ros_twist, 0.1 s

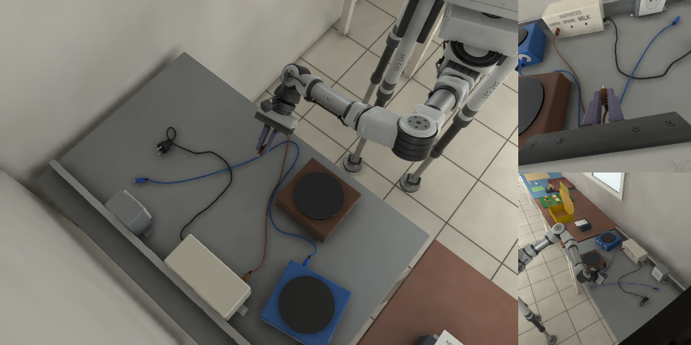R 601 -461 90, 75 -16 -64, -22 -98 -1, 12. Base. Camera 1145 -271 1247, -37 -14 -92, -34 94 -1

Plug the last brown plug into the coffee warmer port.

twist: {linear: {x: 0.000, y: 0.000, z: 0.000}, angular: {x: 0.00, y: 0.00, z: 0.00}}
gripper: {position: 0.000}
cmd_vel: {linear: {x: -0.099, y: 0.159}, angular: {z: 0.00}}
